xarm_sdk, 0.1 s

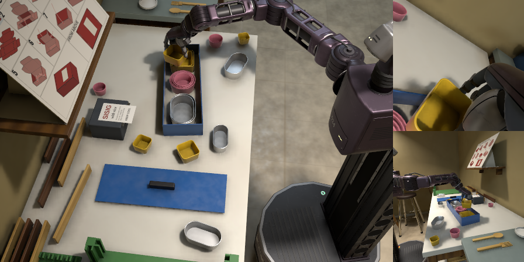R 545 -485 124, 0 0 -100, 78 -62 0, 48, tips 13 -3 105, 13 77 106, 5 37 53, -8 36 47, -18 35 43. Base. Camera 636 701 1196, -9 -60 -79, -99 14 0
arm.set_servo_cartesian([545.0, -484.7, 124.0, -179.9, 0.1, 51.4])
arm.set_gripper_position(503)
arm.move_thumb(12.7, -3.3, 105.3)
arm.move_index(13.0, 76.7, 105.9)
arm.move_middle(5.0, 37.4, 52.9)
arm.move_ring(-8.1, 35.7, 46.8)
arm.move_little(-18.4, 34.8, 42.5)
base.move(0.0, 0.0, 0.0)

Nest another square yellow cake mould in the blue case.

arm.set_servo_cartesian([537.5, -495.6, 119.7, -179.9, 0.0, 60.5])
arm.set_gripper_position(343)
arm.move_thumb(12.7, 14.7, 107.3)
arm.move_index(13.9, 57.1, 105.8)
arm.move_middle(5.0, 36.9, 53.5)
arm.move_ring(-8.2, 35.8, 46.6)
arm.move_little(-18.1, 34.8, 42.5)
base.move(-0.1, 0.0, 0.0)
